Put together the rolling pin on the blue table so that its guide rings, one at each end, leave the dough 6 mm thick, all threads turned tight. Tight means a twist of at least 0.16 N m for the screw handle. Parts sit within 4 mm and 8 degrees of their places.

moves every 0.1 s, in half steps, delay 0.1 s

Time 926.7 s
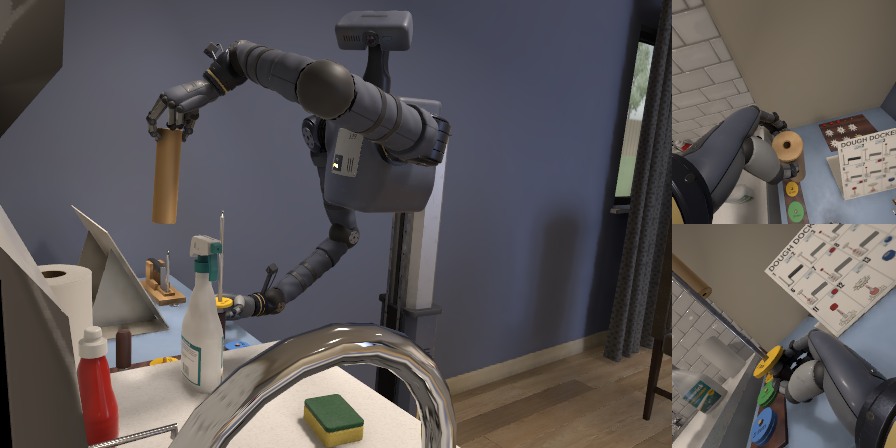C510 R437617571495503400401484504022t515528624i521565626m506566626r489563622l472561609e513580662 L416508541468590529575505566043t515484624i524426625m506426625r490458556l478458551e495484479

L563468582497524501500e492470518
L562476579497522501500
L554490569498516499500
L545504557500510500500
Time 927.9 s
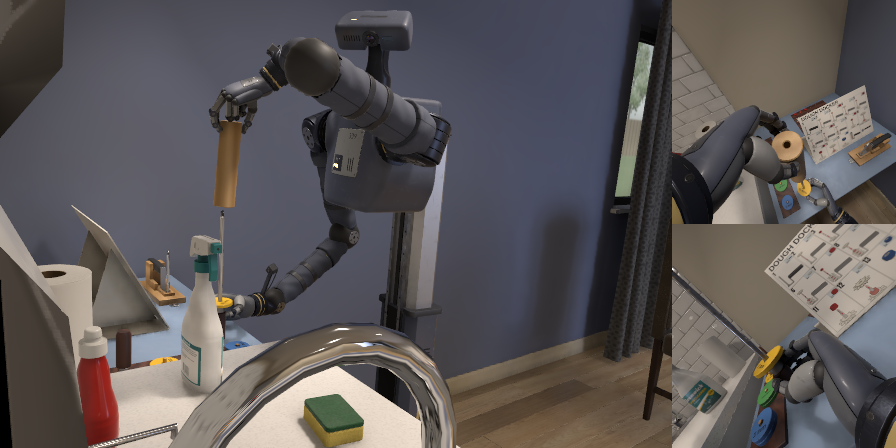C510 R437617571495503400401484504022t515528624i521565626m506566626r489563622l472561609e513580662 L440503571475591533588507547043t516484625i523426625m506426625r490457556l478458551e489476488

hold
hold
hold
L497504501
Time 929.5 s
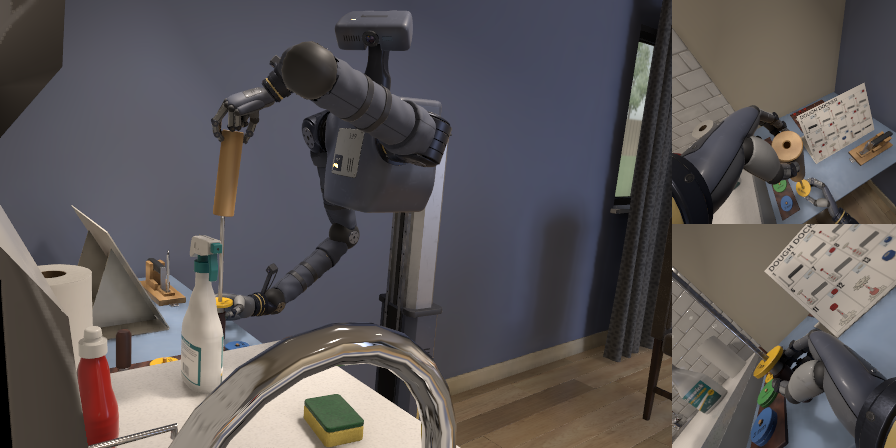C510 R437617571495503400401484504022t515528624i521565626m506566626r489563622l472561609e513580662 L441509572473591533588509546043t515484624i523426625m506426625r490457556l478458551e488477489

L492506493502500497500
L491504492503500495500
L491504492
L491506492502500497500
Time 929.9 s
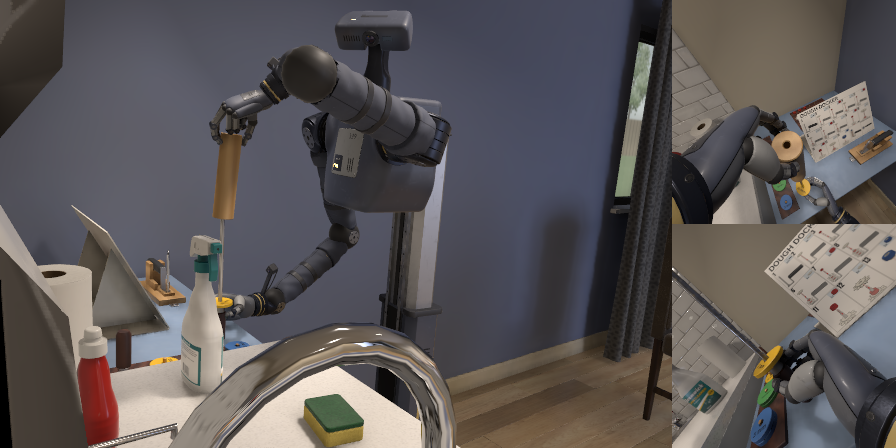C510 R437617571495503400401484504022t515528624i521565626m506566626r489563622l472561609e513580662 L440510571475591534588507546043t515484624i523426625m506426625r490457556l478458551e488479488

L491506492
L494504494
hold
hold
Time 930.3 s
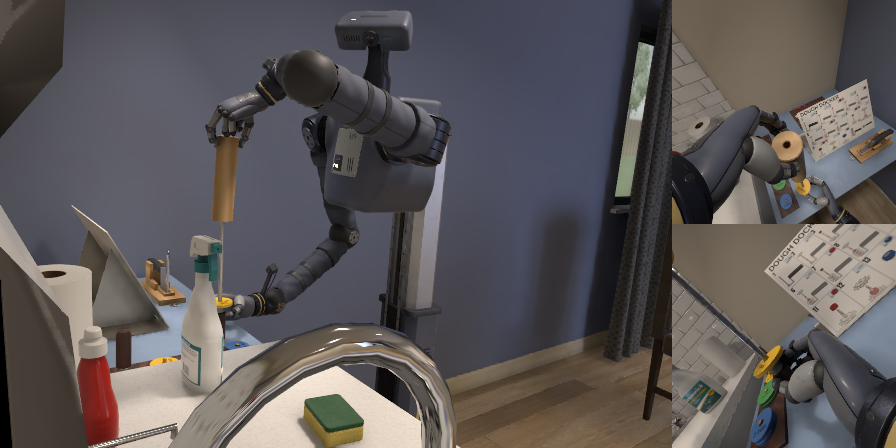C510 R437617571495503400401484504022t515528624i521565626m506566626r489563622l472561609e513580662 L439512570476591534588505546043t515484624i523426625m506426625r490457556l478458551e488480487

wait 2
L498498499
L497496501
hold
L500498500
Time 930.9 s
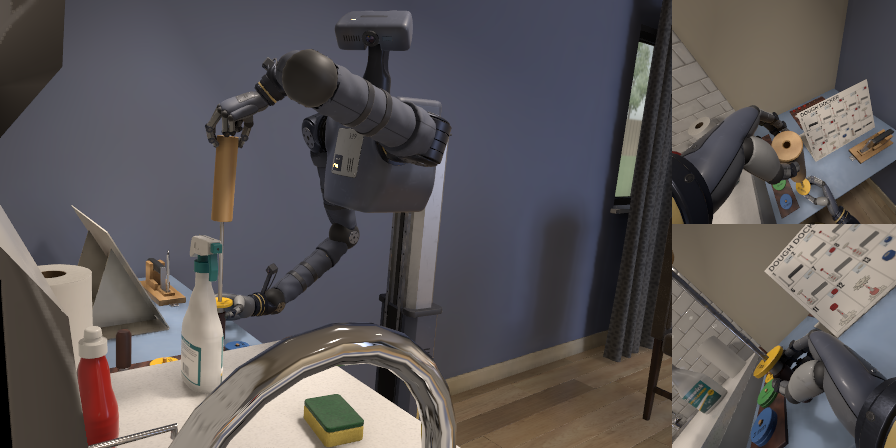C510 R437617571495503400401484504022t515528624i521565626m506566626r489563622l472561609e513580662 L439511570476591534588505546043t515484624i523426625m506426625r490457556l478458551e488480487

hold
hold
L496514495504500498500
L491530492505500496500
L489552491506500494500
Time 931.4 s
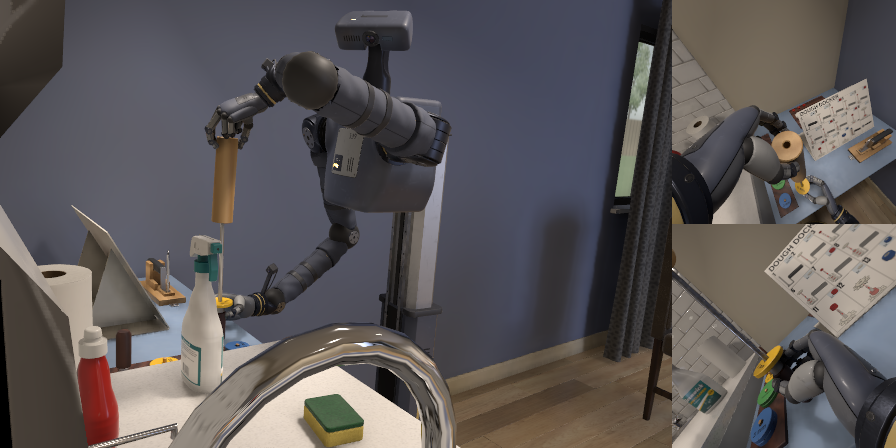C510 R437617571495503400401484504022t515528624i521565626m506566626r489563622l472561609e513580662 L438514570477591536588504547043t515484624i523426625m506426625r490457556l478458551e488481486

L491568492505500496500
L496588495e498546492
L498598499
L500602500
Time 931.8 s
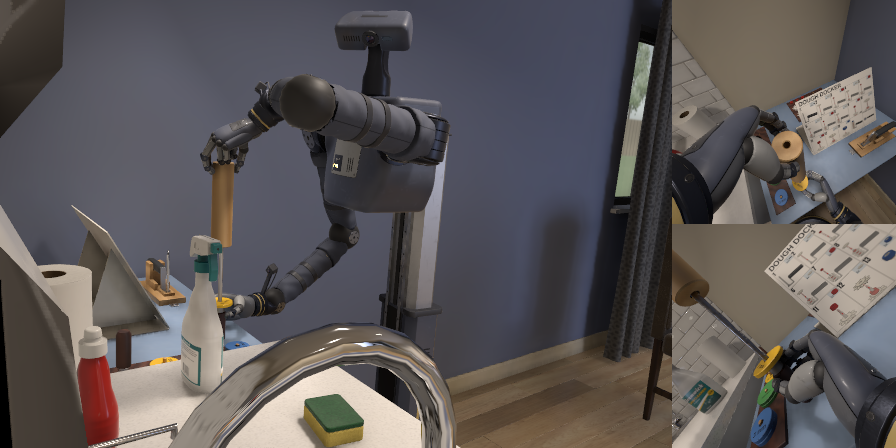C510 R437617571495503400401484504022t515528624i521565626m506566626r489563622l472561609e513580662 L437530569480590538589500547043t515484624i523426625m506426625r490457556l478458551e488491484

L500602500
L500592500t501478496e499556502
L499580502e498546503
L500560500e500536504
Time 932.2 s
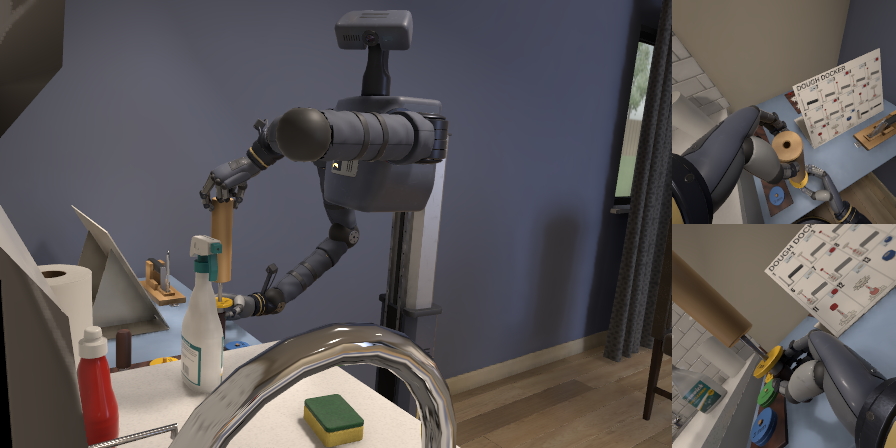C510 R437617571495503400401484504022t515528624i521565626m506566626r489563622l472561609e513580662 L437550569480590538589500546043t515484625i523426625m506426625r490457556l478458551e487504483

L500546500e501530503
L498530499e501518503
L498522499e501516503
L500514500e501506498
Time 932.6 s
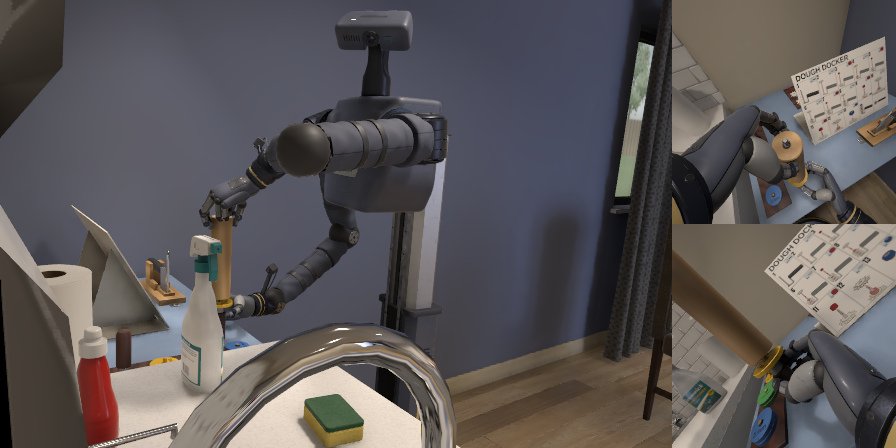C510 R437617571495503400401484504022t515528624i521565626m506566626r489563622l472561609e513580662 L437560569480590538588500547043t515484625i523426625m506426625r490457556l478458551e487511484

L500512500t501483497i499508498m500509497
Lt500494499i500503499m500503499
Lt500501500i500499500m500499500
Lt500502500i500498500m500498500
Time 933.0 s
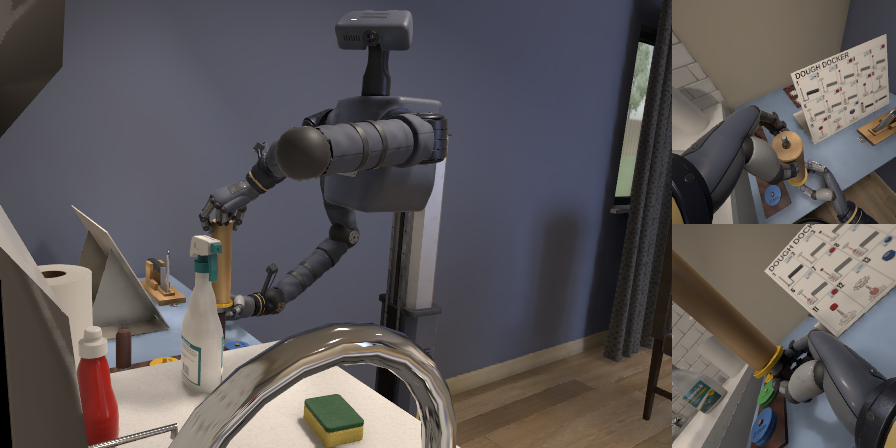C510 R437617571495503400401484504022t515528624i521565626m506566626r489563622l472561609e513580662 L437562569479590538588500547045t515485624i523425625m506425625r490457556l478458551e487512484

L498502499t500503500i500497500m500497500
Lt500504500i500496500m500496500
Lt500510500i500488500m500488500r500502503l500501504
L500500500t500510500i500487500m500487500r500503504l500501503
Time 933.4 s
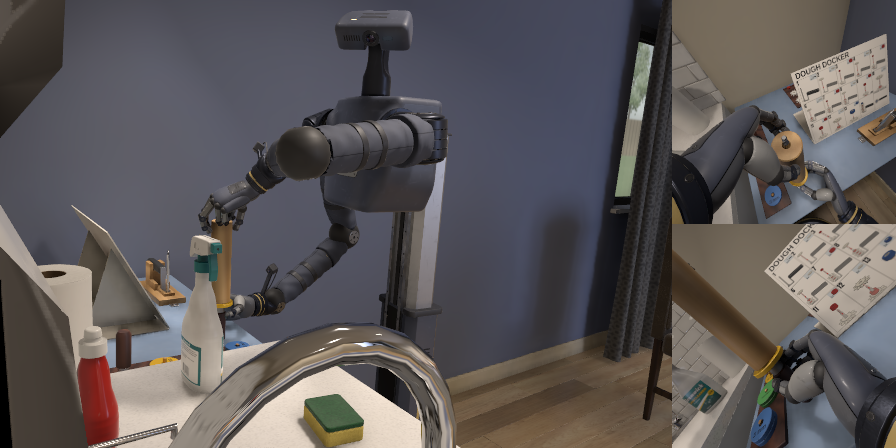C510 R437617571495503400401484504022t515528624i521565626m506566626r489563622l472561609e513580662 L437562569479590538588501547053t515489624i523421625m506421625r490457556l478458551e487512484

Lr500502506l501502506
Lt500503500l500501503
hold
Lr500500502l500500502
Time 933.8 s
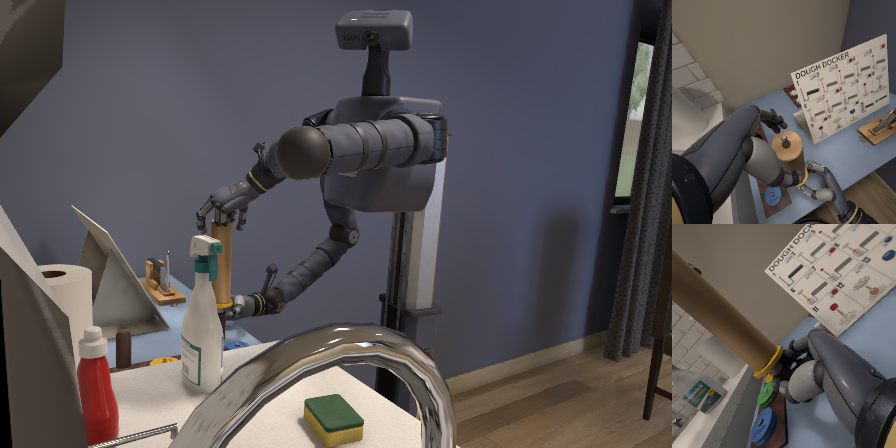C510 R437617571495503400401484504022t515528624i521565626m506566626r489563622l472561609e513580662 L437562569479590538588501547073t515498625i524410625m506409625r490460563l478461556e487512484

Lr500500502
Lr500500502
Lr500500502l501500502
L500500496r500500502
L508492482
L517486464
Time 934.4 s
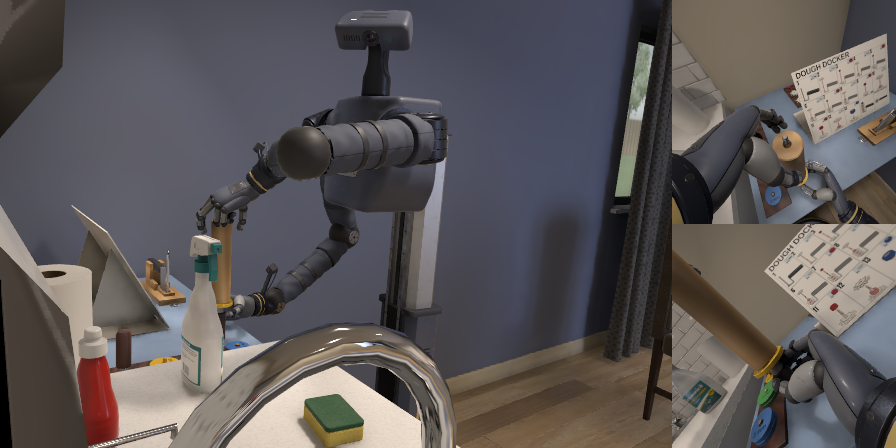C510 R437617571495503400401484504022t515528624i521565626m506566626r489563622l472561609e513580662 L437562568480590538588500547073t515498625i524410625m506409625r490460566l479461559e488512484

L524484440500498500500
L523494423500494500500e569490443
L506530422500486500500e559512459
L485568431502478501500e542536476
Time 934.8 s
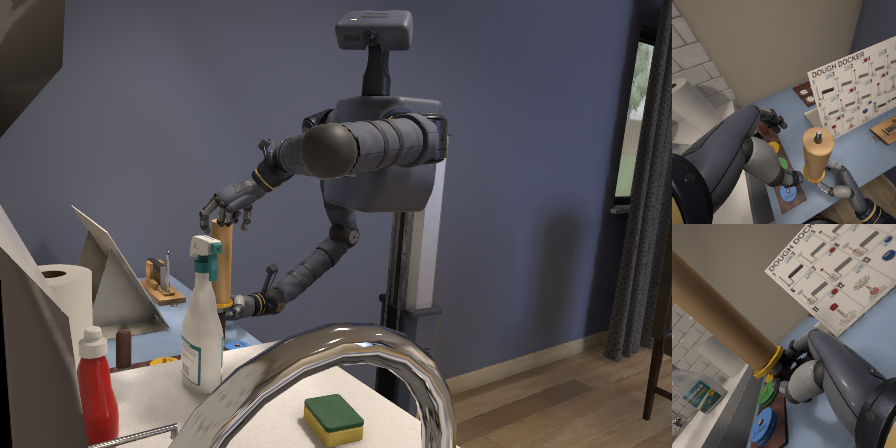C510 R437617571495503400401484504022t515528624i521565626m506566626r489563622l472561609e513580662 L442560555478590537587501550073t515498625i524410625m506409625r490460566l479461560e498510474

L473590440502476501500e528552491
L468596444500474500500e516552500
L469596447500470500500
L469592451502466501500
